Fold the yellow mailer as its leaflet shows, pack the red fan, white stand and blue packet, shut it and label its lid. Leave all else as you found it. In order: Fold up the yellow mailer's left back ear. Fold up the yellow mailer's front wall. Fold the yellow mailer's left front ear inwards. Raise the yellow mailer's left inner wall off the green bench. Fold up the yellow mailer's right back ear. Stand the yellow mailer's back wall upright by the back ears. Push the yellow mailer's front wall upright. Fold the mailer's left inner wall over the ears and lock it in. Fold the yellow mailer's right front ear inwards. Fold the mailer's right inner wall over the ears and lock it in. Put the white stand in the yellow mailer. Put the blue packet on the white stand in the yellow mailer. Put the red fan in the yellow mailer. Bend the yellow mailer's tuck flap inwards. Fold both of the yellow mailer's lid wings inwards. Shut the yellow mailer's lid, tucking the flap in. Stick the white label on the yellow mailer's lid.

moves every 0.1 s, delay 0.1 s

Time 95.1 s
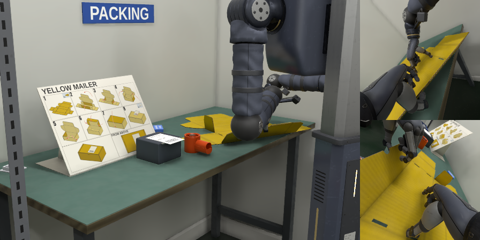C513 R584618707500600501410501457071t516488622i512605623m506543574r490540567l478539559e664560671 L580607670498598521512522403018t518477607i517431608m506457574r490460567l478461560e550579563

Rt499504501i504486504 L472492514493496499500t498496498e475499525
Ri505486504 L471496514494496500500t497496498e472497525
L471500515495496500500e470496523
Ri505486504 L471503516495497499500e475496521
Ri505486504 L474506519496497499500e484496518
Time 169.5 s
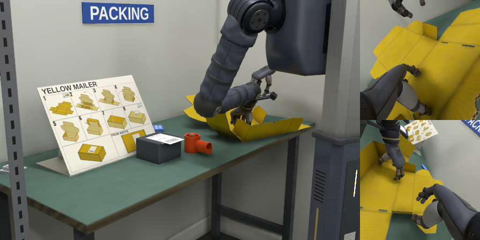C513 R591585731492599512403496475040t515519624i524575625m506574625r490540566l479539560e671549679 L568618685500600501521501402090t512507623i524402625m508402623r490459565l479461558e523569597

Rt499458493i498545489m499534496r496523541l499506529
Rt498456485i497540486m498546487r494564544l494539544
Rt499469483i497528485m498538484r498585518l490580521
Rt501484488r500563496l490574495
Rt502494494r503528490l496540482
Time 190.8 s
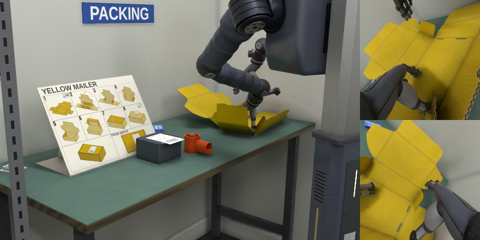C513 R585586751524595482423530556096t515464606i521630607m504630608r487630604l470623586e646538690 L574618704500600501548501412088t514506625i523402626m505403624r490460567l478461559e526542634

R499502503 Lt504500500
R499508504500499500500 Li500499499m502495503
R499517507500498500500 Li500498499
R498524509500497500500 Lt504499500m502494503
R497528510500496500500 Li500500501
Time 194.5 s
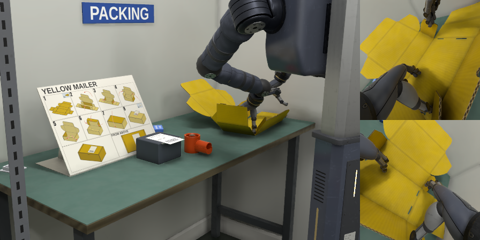C513 R606602741511599493417513553096t515464606i521630607m504631608r487631604l469624585e674551677 L574617703499600501549502413089t516505625i524401625m506402625r490460567l478461559e527542634

R483472515496500494500 Lm503485500
R470477522495500493500
R461486528495500493500
R459496530496500495500 Lm504485500
R469512523498500497500
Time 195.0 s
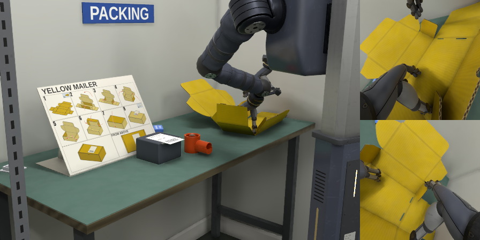C513 R592589750522596485419527552096t515464606i521630607m504631608r487631604l469624585e650540689 L574617703499600501549502413089t516505624i524401625m506402625r490460567l478461559e527542634

R481525515 Lt504502500
R492531510
R496528507 Lt503502500
R498518505 Lm504484500
R499508504500500499500 Lt503503500
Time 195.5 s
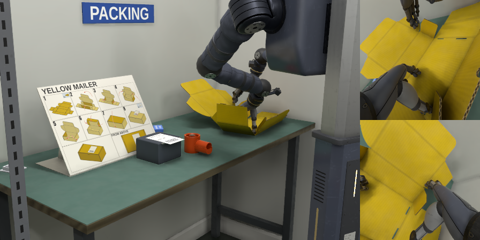C513 R585600755524596484419529552096t515464606i521630607m504631608r487631604l469624585e639539689 L574617703499600501549502413089t516505625i524401625m506401625r490460567l478461559e527542634

hold
hold
R504502501500500502500
R509501498501500503500
R511504498 Lt502503499
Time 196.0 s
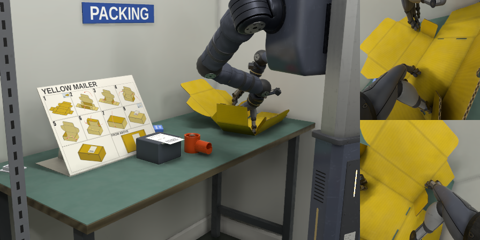C513 R586599754523596485419527552096t515464606i521630607m504631608r487631604l469624585e644541688 L574617703499600502549502413089t516505625i524401625m506402625r490460567l478461559e527542634

R509508498
R508508498500500501500 Lt502502499i500501500m502493500
R509506497501500502500 Lt501492502i500505501m500507501r500500498l501500499
R512504495501500504500m500498501 Lt501482503i500510502m499515501r500500497l501500497
R514503494502500504500m500496502 Lt501476503i499511502m499517501r500500497
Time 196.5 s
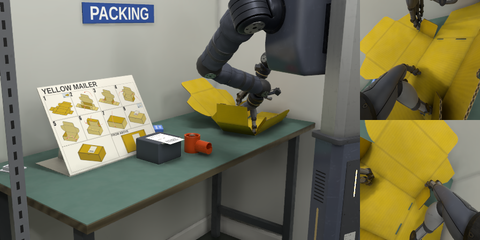C513 R591600751519597488418523553096t515464606i521630607m504634606r487631604l469624585e654546685 L574618704500600501548501412092t514507624i523403625m507396624r490460565l479461559e527542634

R514503493502500504500 Lt501478503i500509502r500500497l501500497
R513504493502500504500m501494503e526507492 Lt502478502i500510501r500500497
R513505494501500504500m501493504 Lt502482502i500508501m500511501r500500497l500500498
R514505494501500503500 Lt502486502i501507501m500508502r500500497l500500498
R514506494m500493504 Lt502492501i501504501m500504502r500500497l500500498
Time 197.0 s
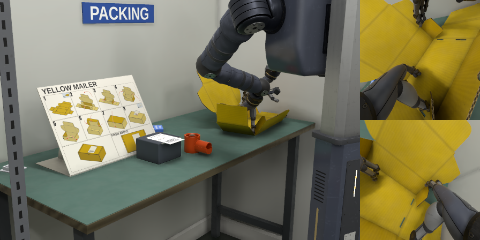C513 R598600747510599494416512554096t515464606i521630607m504633606r487631604l469624585e667550680 L574617704501600500548500412082t514500626i523404626m506403624r490460561l479460555e526542634

R514507494499500500500m500493504 Lt501496500i501502500m500502501r500499497l500499498
R513508494499500500500m500492504 Lt501499500i501500500m500501501
R513510494499500500500m500492505 Lt501501500i500499500r499498499l500499499
R511511495498500498500m500492505 Lt501501500m500500502r499499501l500500501
R510511496496500496500m500492505 Lt501502499r500499502l500500502
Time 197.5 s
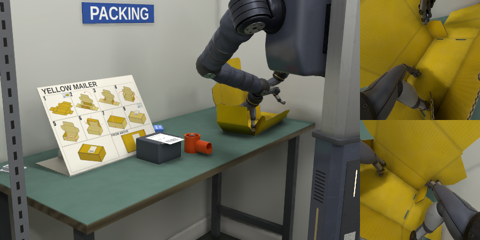C513 R604601743507600496416508554096t515464606i521630607m504632607r487631604l469624585e675552676 L574617704501600500548500412081t514500626i523404626m506403624r490459557l479459552e526542634

R506511498 Lt501503499i501498499m500499501r500500503l500501503
Rm500491505 Lt501504499r500501503
Lr500501503l501501502
Rm499491506 Ll501500502
Rm499490506 L499517496i500498500r500500502
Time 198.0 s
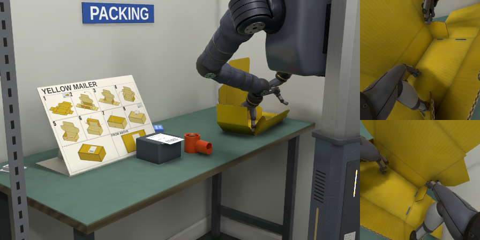C513 R606601742507600496416508554096t515464606i521630607m504632607r487631604l469624585e676552675 L574617704501600500548500412082t514500625i523404625m507403624r490459562l479461556e526542634

L499511496498499500500l500500501
L499504496499499500500l500500501
Rm499490506 L499495496500499500500r500500501
L499485497500499500500m499501501
Rm498491507 L500476499
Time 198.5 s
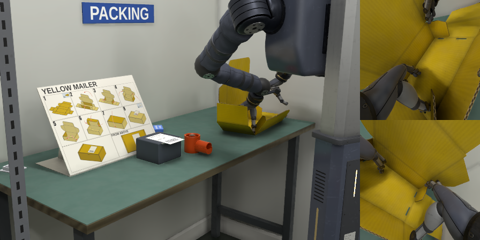C513 R606601743507600496416508554096t515464606i521630607m504630607r487631604l469624585e677552675 L574614703500600500549500413085t514501625i523402625m507402625r490459564l479460558e524541634

L500476497t501505499m500499500r500500502l500500502e490487504
L497482494
L494489490
L493494488t501501500
L493497489
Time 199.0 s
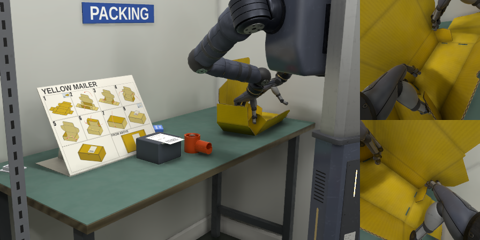C513 R606601742506600496416507553096t515464606i521630607m504630608r487631604l469624585e677552675 L572605698500600500549500413090t515506624i523402625m507401625r490459566l478460560e518537633

L494498490t500499500
L495497491
L499486494500502500500
Rm498491505 L505474498500505501500e493486505
L518473500500507501500e502486510
